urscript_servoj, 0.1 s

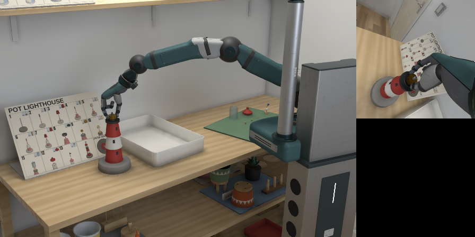R joints -62 53 53 37 -2, 408 673 235, 1 -1 -100, 46 89 0, 8, tips 4 30 125, 27 62 126, 6 45 69. Torso joints 610. Base. Camera -1275 1140 833, 86 -39 -33, -41 -91 0
servoj([-1.0748, 0.9251, 0.9314, 0.6402, -0.0268])
rq_move(233)
set_thumb([0.004, 0.030, 0.125])
set_index([0.027, 0.062, 0.126])
set_middle([0.006, 0.045, 0.069])
set_torso([0.610])
set_base([0.000, 0.000, 0.0000])

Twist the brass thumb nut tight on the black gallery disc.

rq_move(255)
set_thumb([0.016, 0.039, 0.122])
set_index([0.019, 0.054, 0.123])
set_base([0.000, 0.000, -0.0003])
